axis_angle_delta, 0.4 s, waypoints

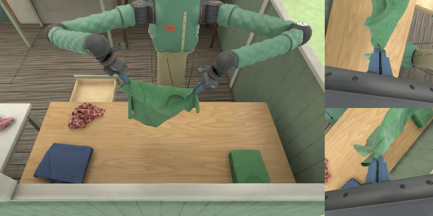R 728 -278 1412, 0 40 -91, 56 76 33, 2. L 726 66 1328, -1 -47 -88, -100 -1 2, 2. Base. Camera 1387 -121 2116, -57 1 -82, 2 100 1

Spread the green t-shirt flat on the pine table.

right position: -0.1 -1.7 -2.4; rotation: 0.47 0.38 -0.79 10.0; gripper: 0.0
left position: 0.3 0.8 7.3; rotation: 0.99 -0.09 -0.08 10.8; gripper: 0.4
base: 0.0 0.0 0.0
